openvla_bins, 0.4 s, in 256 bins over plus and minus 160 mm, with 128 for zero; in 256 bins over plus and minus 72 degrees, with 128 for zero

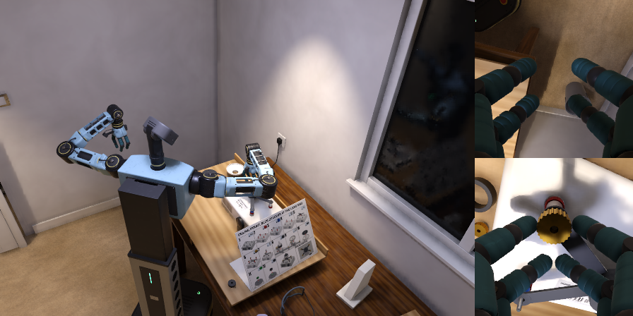R 77 130 2118, -3 80 60, 78 39 -49, 28, tips 19 -21 132, 19 23 132, -19 9 127, -19 -9 127. L -646 -65 2068, -3 80 60, -70 -44 56, 28, tips 19 22 131, 19 -22 131, -19 -21 131, -19 21 131. Base. Camera 1607, 3 -80 -60

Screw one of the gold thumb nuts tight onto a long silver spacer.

139 129 126 130 62 78 87 128 126 128 128 128 128 128 136 130 128 120 130 128 128 128 128 128 128 64 128 128 128 128 128 128 128 128 128 128 128 128 128 128 128
